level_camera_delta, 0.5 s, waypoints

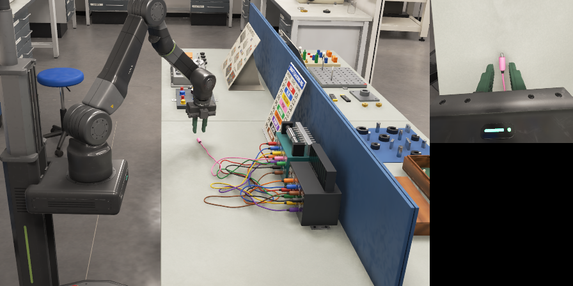R -33 868 2044, -6 98 18, 95 0 32, 27. Base. Camera 1786, 1 41 91, 100 -3 0

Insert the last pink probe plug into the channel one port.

R502542498500505500500 B500500500
